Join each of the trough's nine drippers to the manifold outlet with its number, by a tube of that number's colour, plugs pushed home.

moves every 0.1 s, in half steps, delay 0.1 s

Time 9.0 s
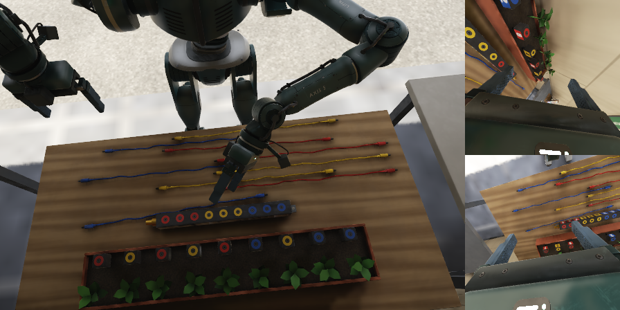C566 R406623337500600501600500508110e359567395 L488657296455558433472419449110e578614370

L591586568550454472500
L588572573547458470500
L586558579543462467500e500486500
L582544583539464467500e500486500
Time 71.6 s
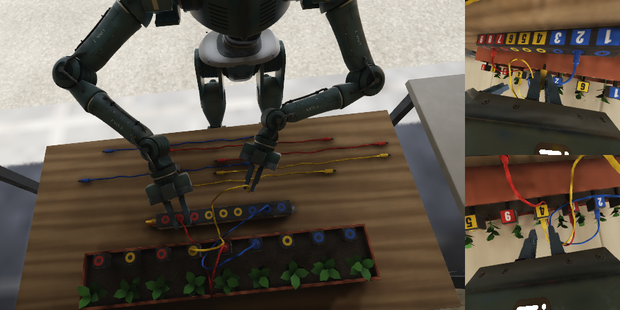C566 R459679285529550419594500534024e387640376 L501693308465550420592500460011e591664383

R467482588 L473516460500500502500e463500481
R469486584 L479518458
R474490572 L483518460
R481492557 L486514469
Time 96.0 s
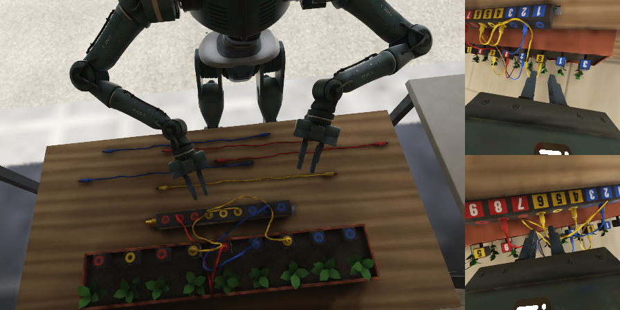C566 R467699307533550420593499537024e386656388 L541673316474550417595500470024e619648401

B501475499
R498502500 B501471499
B501468499
B501467499
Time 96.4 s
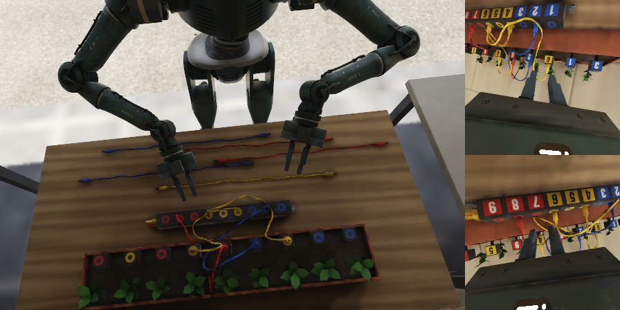C566 R457699306532550419593499537024e376656387 L530673315474550417595500470024e609648400

B501469499
B500473499
B500478499
R502498500500500502500 B500483500
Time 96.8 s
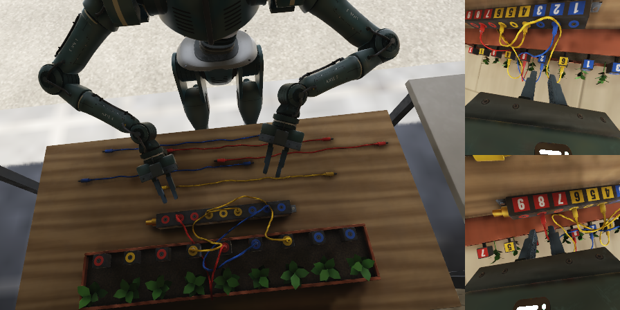C566 R443700304532550419593499537024e362656386 L516673313473550417595500469024e596648398

B500491500
hold
hold
hold
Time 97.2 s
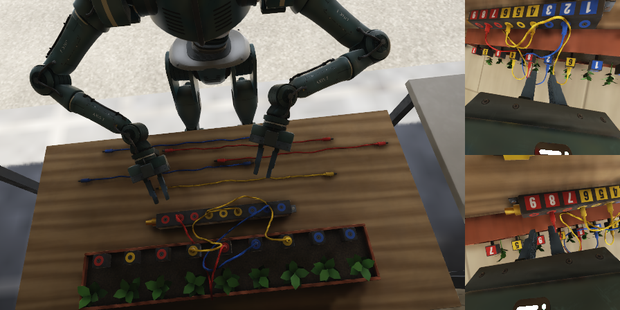C566 R438699304532550419593500537024e358656386 L511673313473550417595500469024e591648398

hold
hold
hold
R488488521500500500495 L504488520500500500495
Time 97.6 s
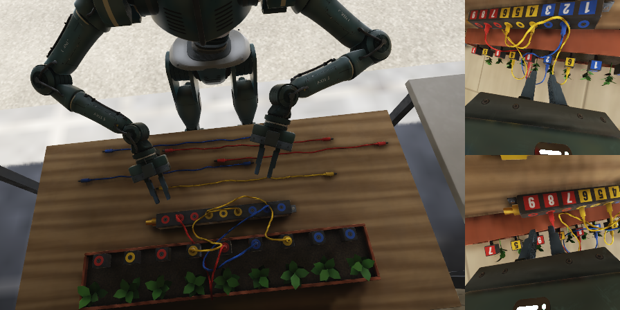C566 R438699304532550419593500536024e358656386 L512673313473550417595500469024e591648398

R473476542 L505478542
R458470553504494506500 L500478554505504492500
R446472552509490515500 L490484555511510487500
R447482542514486521500 L483494543515514481500
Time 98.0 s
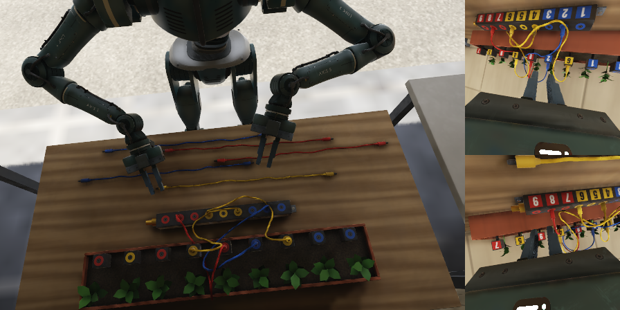C566 R433695312532551420592501538019e351650391 L512670321473551418595498468019e594646401

R451490534516482525500 L479504535520516477500
R450494528516480527500 L478510528520518475500
R448498526518480527500 L476512526520518475500
R448500522518482527500 L474514522520518475500
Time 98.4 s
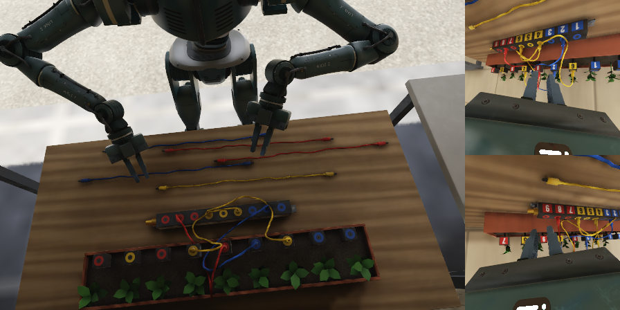C566 R422692320531565431586512550019e344636396 L508670329474565429589488456019e592643395

R448500520518482527500 L472516520520518475500
R446502520518480527500 L473520518520518475500
R447504516516480525500 L473522516520516475500e460492447
R449506514516482525500 L473524514520516475500
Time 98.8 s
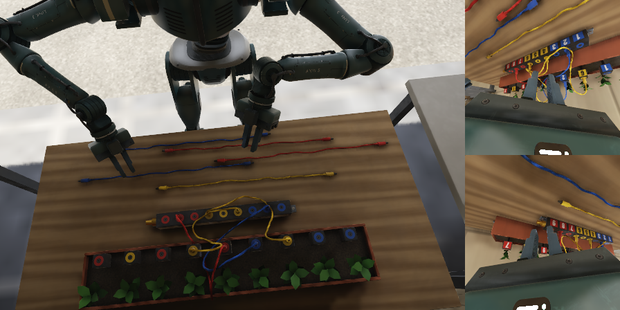C566 R410692325525579444574522564019e340627401 L502673334479579443579480442019e586642385

R449508514518482527500 L473524512520518475500
R449508512518482527500 L473526512520518475500
R453508511516482527500 L475528512520516475500
R453510509516480527500 L477530510520516475500
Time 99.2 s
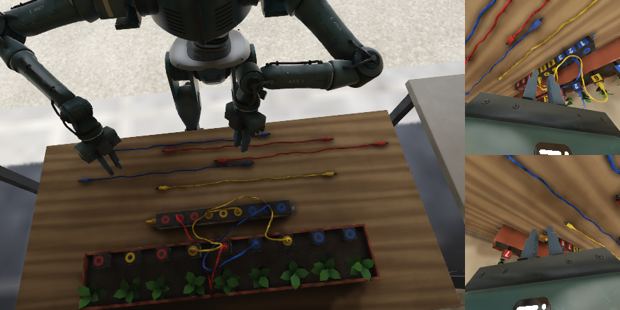C566 R399694328515590458560526576019e340624402 L497679337489590458567475430019e576641374

R455512509518480527500 L479530508520518475500
R457512507518482527500 L481532507520518475500
R459512507516482527500 L483532507520518477500
R462514505516482527500 L485532507520516477500
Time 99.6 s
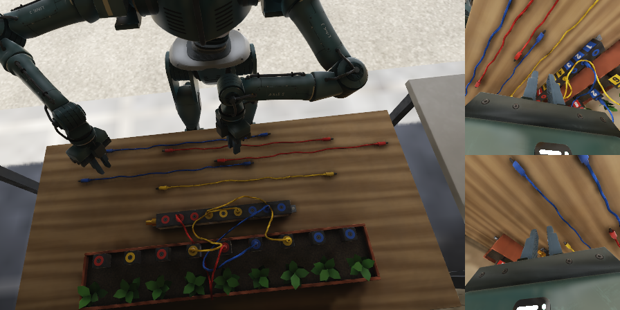C566 R389696330501596471542526587019e340625400 L492686339502596473552476418019e565641366

R464514505518482527500 L487530507520516475500
R466514503518482527500 L492530505520518475500
R470514504516482527500 L494530506518518477500e455486479
R472516504516482527500 L496532506518518477500e454474476
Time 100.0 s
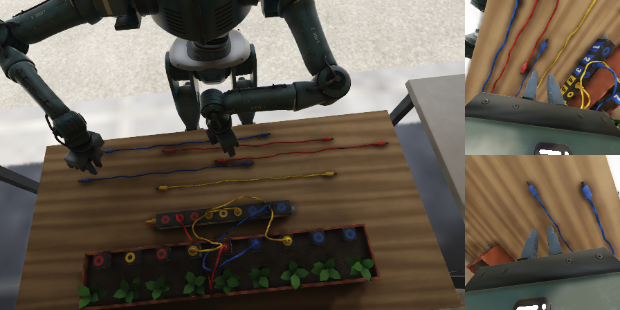C566 R381699331484597483524521595019e342627396 L489693340517598486536481409019e554641362

R472516504516482527500 L500530504520518475500e453474478
R474518500516482525500e514508471 L504530502520518475500e451478482
R476518500516480527500 L506530502520516475500e453486486
R478518500516480527500 L508530505520516475500e453492490
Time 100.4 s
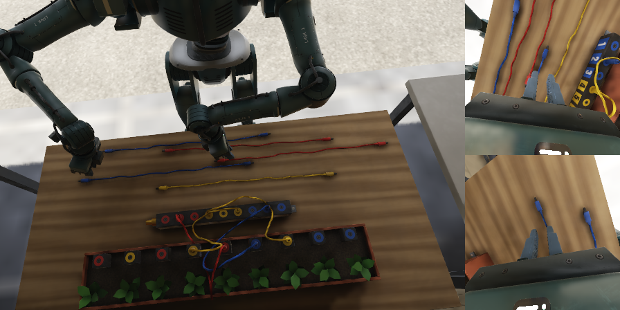C566 R375703331467594491507512599019e345630390 L489700341534594497520489403019e543636357

R478524502516482525500 L512532505518516477500e456494493
R476534502511488519500 L518540503511512485500e474504498
R474538500505494508500 L520544502507506492500
R484524499502498502500 L514530501
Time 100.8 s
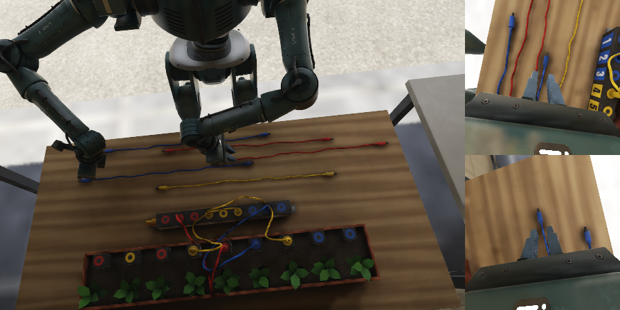C566 R369708331451587495493501600019e348633385 L492707342549587503509499400019e535636356

R494508500
hold
L500500500
hold
hold
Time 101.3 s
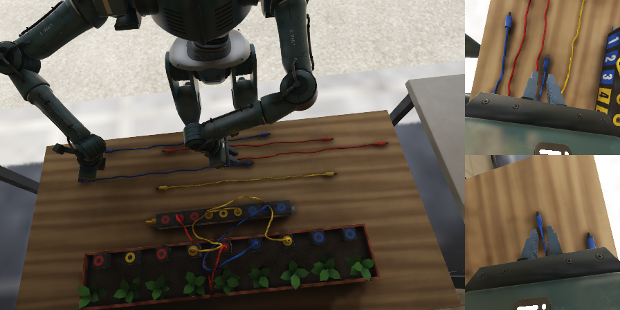C566 R367712331450587496492500600019e348634385 L494711342550587504508500400019e535637356

R488512495 L516510497500498500500
R477522490500498500500 L533522494500496500500
R473530490500496500500 L539532493500496500500
R477534492500496500500 L531534494500496500500
